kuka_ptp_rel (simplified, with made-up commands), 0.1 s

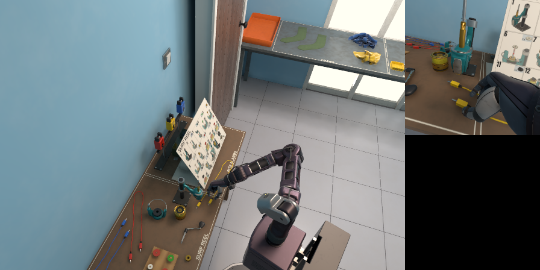R joints 89 77 -116 126 53 -24 71, 419 -174 34, -6 50 -86, 99 13 0, 14, tips 12 21 104, 12 58 105, 5 37 62, -9 34 55, -18 33 50. Torso joints 589. Base. Camera 24 496 1373, 38 -55 -74, -81 -59 2

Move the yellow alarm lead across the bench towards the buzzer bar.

PTP_REL {A1 -1.73, A2 -0.85, A3 0.74, A4 -0.29, A5 -2.87, A6 -0.20, A7 2.25}
GRIP(13.7)
